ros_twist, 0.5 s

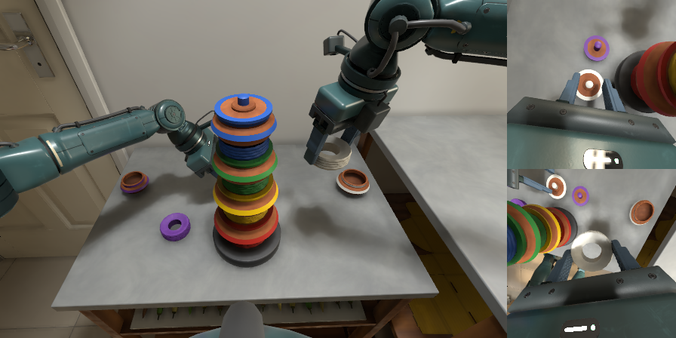R 446 -144 237, 18 10 -98, 50 -87 0, 71. L 566 37 64, 0 -59 -81, -100 0 0, 42. Base. Camera 113 -3 491, 74 -3 -67, -4 -100 0

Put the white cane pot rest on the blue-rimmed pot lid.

right_twist: {linear: {x: -0.013, y: 0.093, z: 0.224}, angular: {x: 0.00, y: 0.00, z: 0.00}}
right_gripper: {position: 0.062}
left_twist: {linear: {x: 0.000, y: 0.000, z: 0.000}, angular: {x: 0.00, y: 0.00, z: 0.00}}
left_gripper: {position: 0.042}
cmd_vel: {linear: {x: 0.000, y: 0.000}, angular: {z: 0.000}}
